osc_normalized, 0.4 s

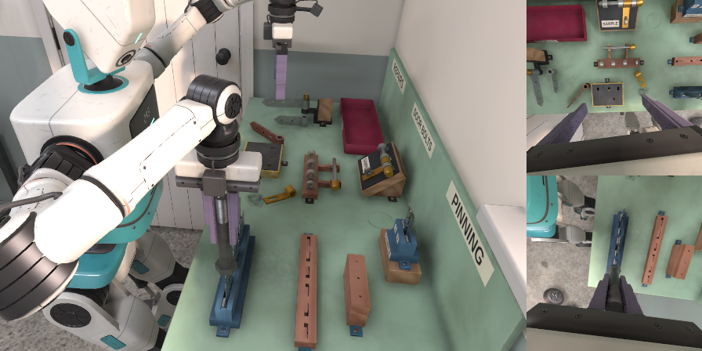R 337 -273 1058, 1 0 -100, 99 -11 1, 23. L 448 232 1134, 0 0 -100, 0 -100 0, 128. Base. Camera 401 -770 1545, 1 81 -58, 100 0 2

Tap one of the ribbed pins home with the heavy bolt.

[-0.003, 0.003, -0.038, 0.000, 0.000, 0.000, 0.81, 0.000, 0.000, 0.000, 0.000, 0.000, 0.000, -1.00, 0.000, 0.000, 0.000]
